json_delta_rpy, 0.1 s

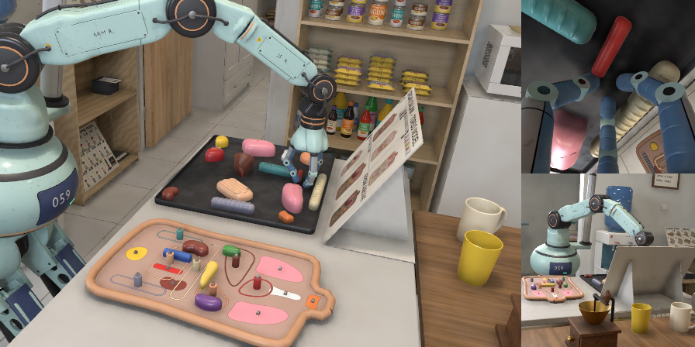R 564 295 22, -1 0 -100, 100 -3 -1, 21, tips 0 -19 146, 16 10 146, -16 9 146. Base. Camera 685 -869 582, -18 88 -43, 97 24 8

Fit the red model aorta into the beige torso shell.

{"arm": {"position": {"x": 0.2, "y": 3.9, "z": 0.2}}}
